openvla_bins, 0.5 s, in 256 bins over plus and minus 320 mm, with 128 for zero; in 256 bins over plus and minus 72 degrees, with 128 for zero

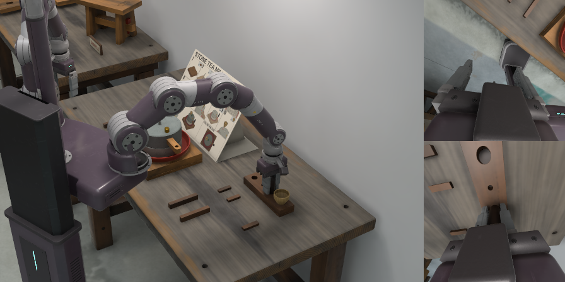R 202 161 2201, 0 83 55, 85 -29 43, 27. L -548 -196 2382, -1 84 55, 81 33 -49, 94. Base. Camera 1395, 0 -83 -55

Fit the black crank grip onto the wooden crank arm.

128 124 126 128 128 128 0 128 128 128 128 128 128 255 128 128 128
